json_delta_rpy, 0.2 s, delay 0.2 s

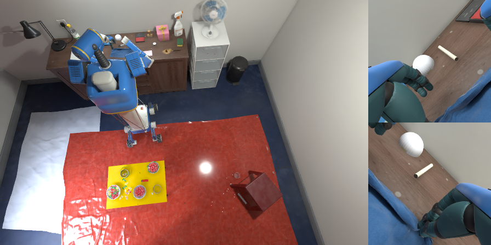R 669 -85 369, 0 0 -100, 100 -5 0, 0, tips 14 44 125, 22 50 125, 2 50 126. L 691 89 414, 0 0 -100, -98 21 0, 65, tips 15 -7 124, 21 -88 125, 4 -86 125. Base. Camera -882 -444 1821, 34 -6 -94, -17 -99 0

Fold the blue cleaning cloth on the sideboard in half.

{"right": {"grip": 0.01}, "left": {"position": {"x": -15.6, "y": 30.5, "z": 17.7}, "rotation": {"roll": -1.5, "pitch": 1.0, "yaw": -4.0}, "grip": 0.69}}
